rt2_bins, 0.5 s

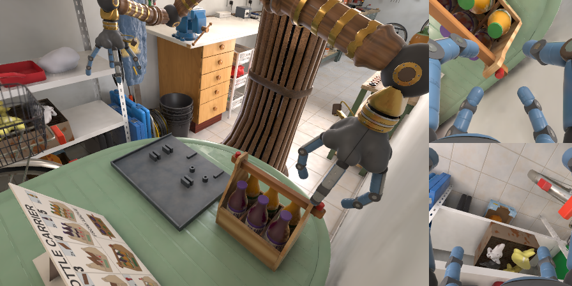R 695 -330 942, 8 5 -100, 98 -21 7, 195, tips 0 -110 179, 109 0 179, 0 109 179, -109 0 179. L 565 653 997, 6 -9 -99, -99 -16 -5, 86, tips 0 53 179, 52 0 179, 0 -53 179, -52 0 179. Base. Camera 1031 762 1384, -54 -59 -60, -78 62 10

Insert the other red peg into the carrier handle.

0 128 128 128 128 128 128 0 128 128 128 128 128 128 128 128 128 128 128 128 65 72 154 177 89 127 112 128 132 128 132 128 128 128 124 128 124 128 128 128 128 128
